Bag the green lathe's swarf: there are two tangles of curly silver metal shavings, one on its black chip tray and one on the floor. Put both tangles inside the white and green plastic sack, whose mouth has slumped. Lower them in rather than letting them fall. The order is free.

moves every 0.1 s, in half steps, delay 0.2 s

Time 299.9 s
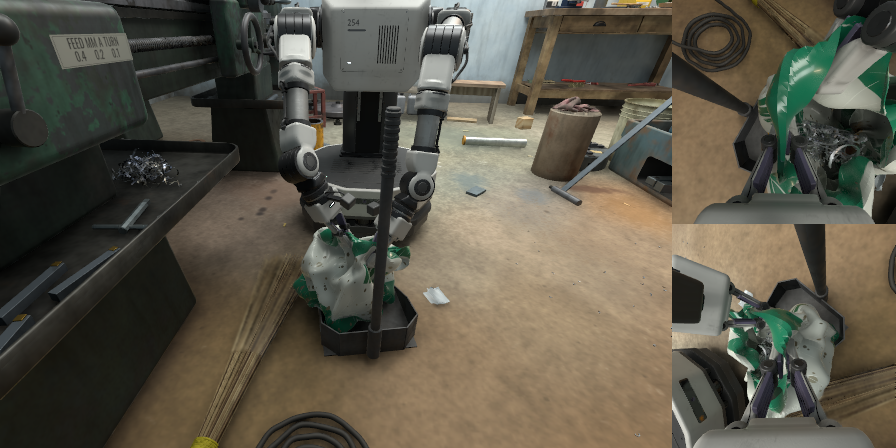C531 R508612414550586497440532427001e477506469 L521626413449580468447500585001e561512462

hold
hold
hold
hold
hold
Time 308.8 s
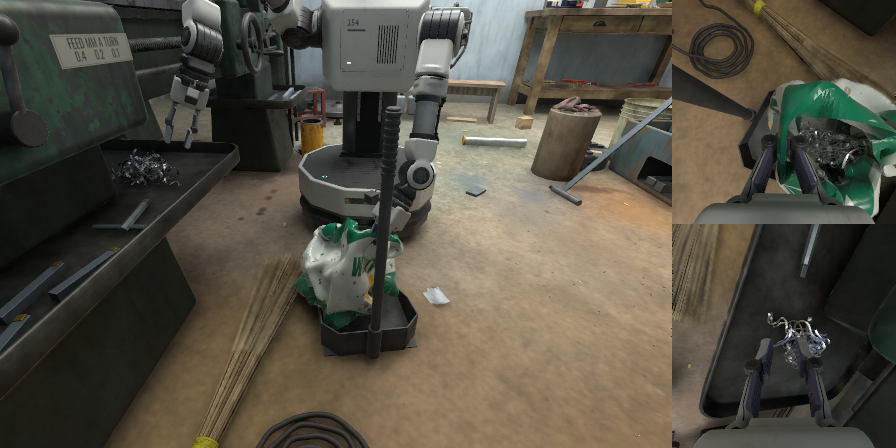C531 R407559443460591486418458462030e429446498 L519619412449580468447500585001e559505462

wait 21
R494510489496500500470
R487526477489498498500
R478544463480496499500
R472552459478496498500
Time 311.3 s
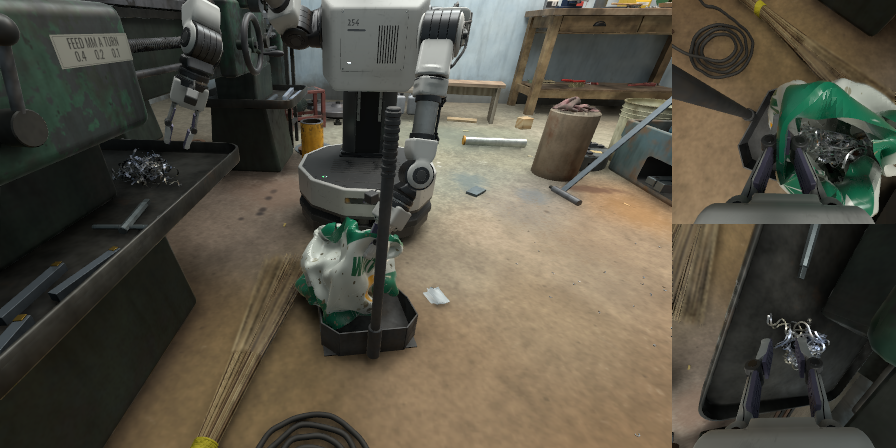C531 R405562440461590482418457463005e428448497 L520619412449580468447500585001e559505462

R473552461480496499500
R476550470485496499500
R480548482
R483546489
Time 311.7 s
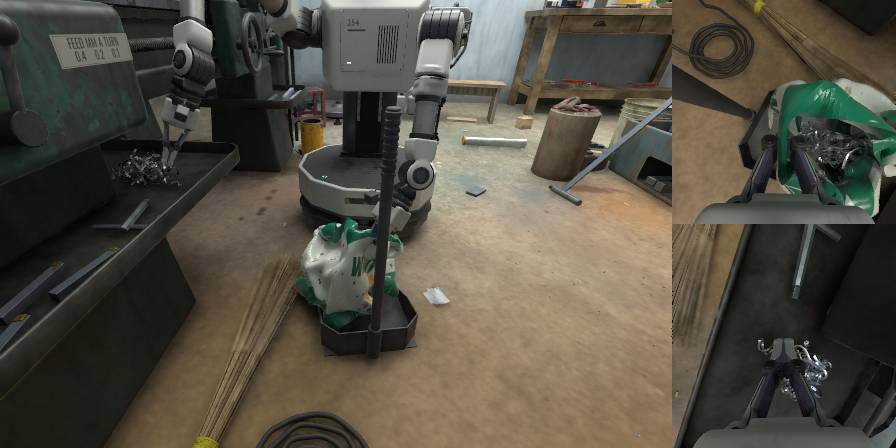C531 R400572433462588471418454466000e424457493 L519619412449580468447500585001e559505462

R485542495497500499500
R488536496
R493522498
hold
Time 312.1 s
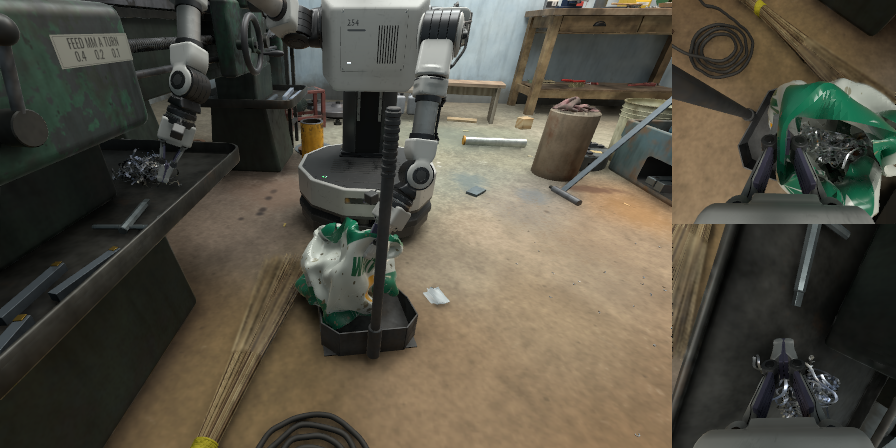C531 R397580432463588470418454467000e422465490 L519619412449580468447500585001e559505462

hold
hold
hold
hold
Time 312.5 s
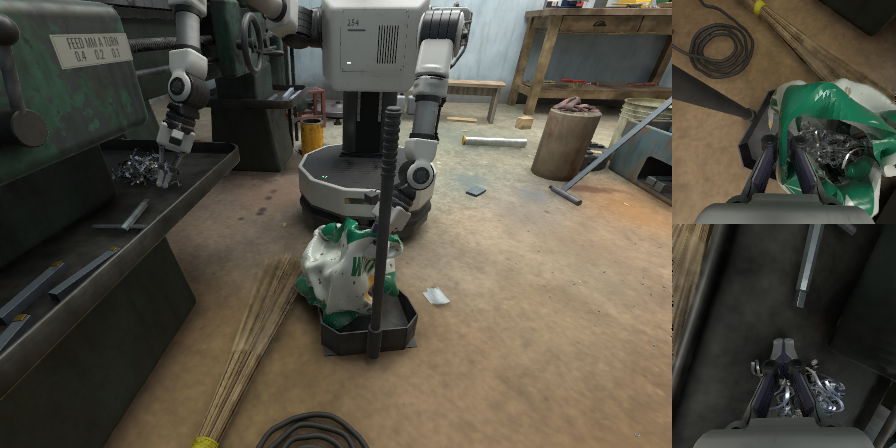C531 R397581432463588470418454467000e422466489 L519619412449580468447500585001e559505462

hold
R501500502
R501504502
R501508502
R501510502
R501510502
R501510502
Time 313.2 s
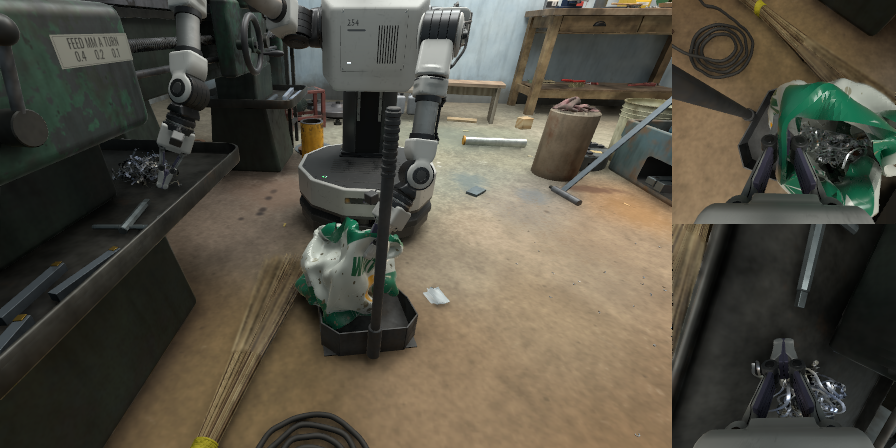C531 R397582432463588470418454467000e422467489 L519619412449580468447500585001e559505462

R501510502
R501510502499500503500
R501510502
R501498502500500500500
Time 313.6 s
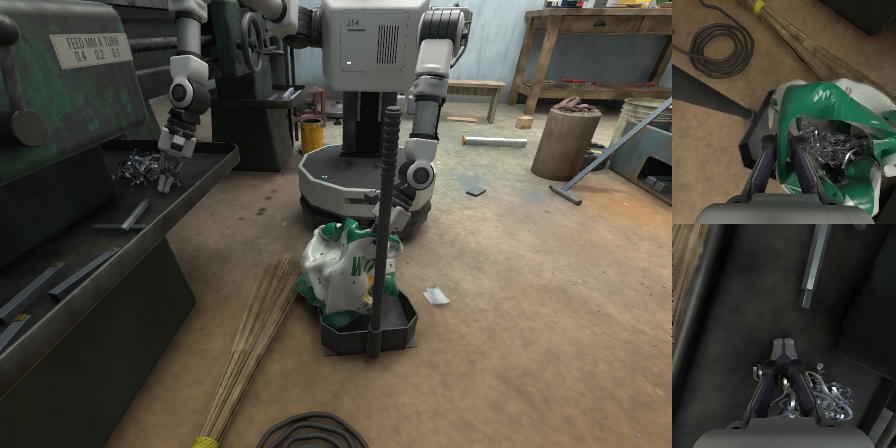C531 R397585432463588470418454467000e423469488 L519619412449580468447500585001e559505462

hold
hold
hold
hold
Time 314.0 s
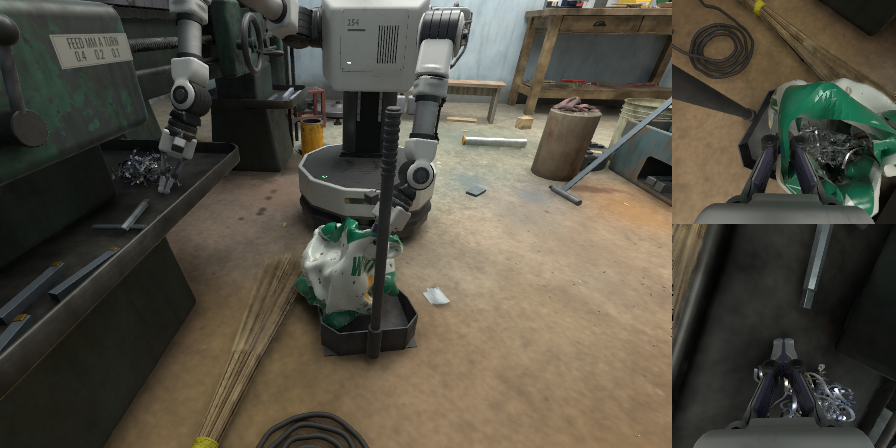C531 R397585432463588470418453467000e423469488 L519619412449580468447500585001e559505462

hold
hold
hold
hold
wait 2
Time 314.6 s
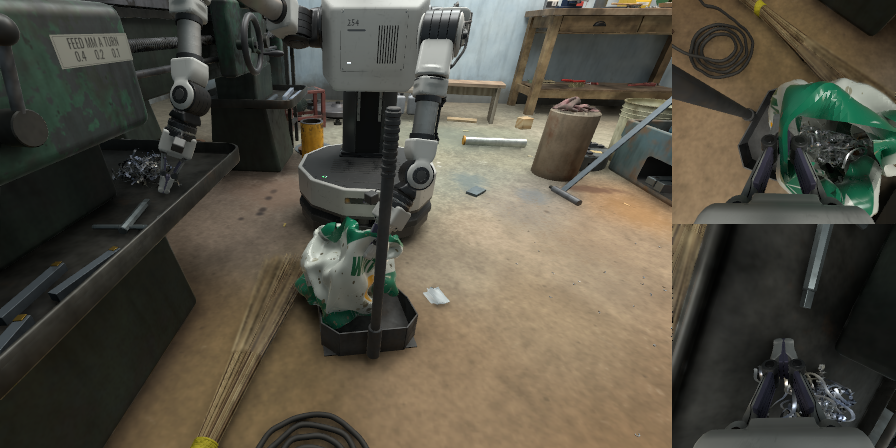C531 R396585432463588470418454467000e423469488 L519619412449580468447500585001e559505462

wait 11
R502492512499500503500
R504488522
R506490534
R508494540
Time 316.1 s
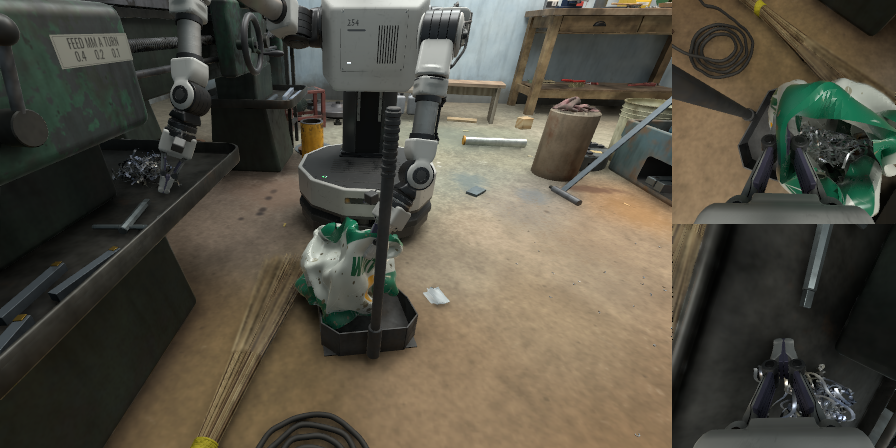C531 R397584433462587469418453467000e422467489 L519619412449580468447500585001e559505462

R508498544
R508498544
R508500544
R508500544
